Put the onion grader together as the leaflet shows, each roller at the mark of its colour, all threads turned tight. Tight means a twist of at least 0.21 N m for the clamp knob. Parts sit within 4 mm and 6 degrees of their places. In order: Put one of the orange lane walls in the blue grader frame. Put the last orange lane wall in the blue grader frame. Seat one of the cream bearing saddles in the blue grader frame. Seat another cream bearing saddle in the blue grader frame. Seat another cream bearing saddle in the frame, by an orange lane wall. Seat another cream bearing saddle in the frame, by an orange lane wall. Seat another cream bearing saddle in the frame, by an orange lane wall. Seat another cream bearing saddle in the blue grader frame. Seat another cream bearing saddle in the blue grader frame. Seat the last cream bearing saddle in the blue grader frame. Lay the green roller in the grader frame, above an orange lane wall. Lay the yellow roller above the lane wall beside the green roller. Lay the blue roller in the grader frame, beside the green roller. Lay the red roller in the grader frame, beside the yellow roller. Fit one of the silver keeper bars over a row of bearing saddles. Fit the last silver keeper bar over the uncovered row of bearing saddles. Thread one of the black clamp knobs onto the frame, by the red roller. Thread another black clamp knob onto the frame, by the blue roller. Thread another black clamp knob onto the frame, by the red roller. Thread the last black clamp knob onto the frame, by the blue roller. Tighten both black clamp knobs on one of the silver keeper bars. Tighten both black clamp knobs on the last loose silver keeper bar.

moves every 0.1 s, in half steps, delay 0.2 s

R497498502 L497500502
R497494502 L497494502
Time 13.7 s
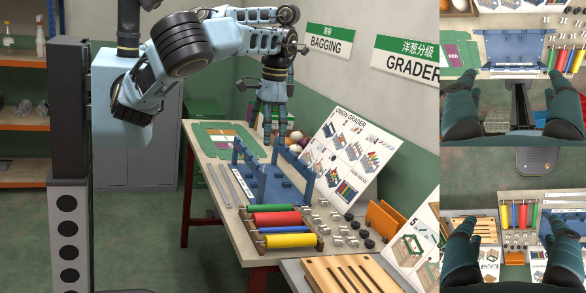C520 R542577482500600500479500598112t519434631i519566631m481566631r481434631e490522425 L560563578500600500521500402112t519566631i519434631m481434631r481566631e489523604

R497484502e502484503 L497484502e503488498
R498468501e503468501 L496468500e503472498
R497452499e501454502 L496452500e503456498
R496438500e502446503 L496438500e503450493
R496436500e500444504 L497436502e503448493
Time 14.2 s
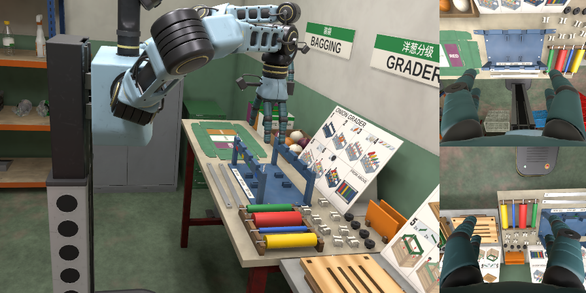C520 R542573482500600500479500598112t519434631i519566631m481566631r481434631e490518426 L560560578500600500521500402112t519566631i519434631m481434631r481566631e489519604

R497438502e502444503 L497440502e503448493
R498444501e502446503 L497444502e502450496
R498446501e502446503 L498446501e503450498
R498446501e502444503 L497446499e503448498
